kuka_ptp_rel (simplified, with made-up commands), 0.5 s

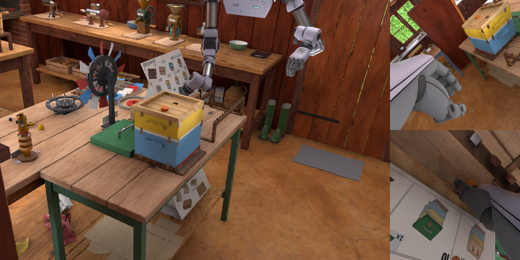R joints 11 -8 52 -47 -69 -53, 404 -346 128, -14 -94 -32, 25 28 -93, 28, tips 55 104 74, 30 140 101, 5 153 102, -20 145 97, -44 122 85. L joints -7 37 133 43 -74 -2, 432 300 407, 9 -5 -99, -87 48 -10, 24, tips 15 -27 125, 22 -66 126, 5 -66 125, -11 -40 66, -27 -38 59. Torso joints 788. Base. Camera 2298 164 962, -88 -16 -46, -22 97 8

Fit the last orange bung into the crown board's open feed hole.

R: PTP_REL {A1 1.13, A2 0.21, A3 -4.06, A4 -0.76, A5 1.93, A6 2.37}
R: GRIP(28.2)
L: PTP_REL {A1 -0.03, A2 0.08, A3 0.03, A4 0.03, A5 0.04, A6 0.05}
L: GRIP(23.7)
